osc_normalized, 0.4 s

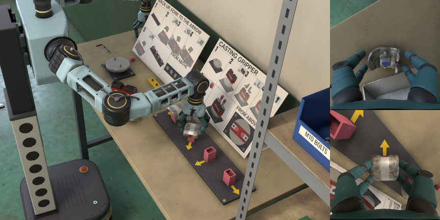R 488 -454 953, 0 1 -100, -79 61 0, 51, tips 19 -34 130, 19 34 131, -19 33 131, -19 -32 131. L 585 328 910, 1 0 -100, 96 -29 1, 81, tips 19 49 131, 19 -49 131, -19 -49 131, -19 48 131. Base. Camera -111 -1570 2116, 30 70 -65, 93 -37 3

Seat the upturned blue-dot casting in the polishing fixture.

[0.001, 0.002, 0.005, 0.000, 0.000, 0.000, 0.35, 0.001, -0.021, 0.008, 0.000, 0.031, 0.019, 0.000, 0.028, 0.018, 0.000, -0.031, 0.018, -0.005, -0.003, -0.003, 0.007, 0.011, 0.007, -0.42, 0.000, -0.023, 0.001, 0.000, 0.018, 0.000, 0.000, 0.018, 0.000, 0.000, -0.019, 0.000, 0.000, 0.000, 0.000]
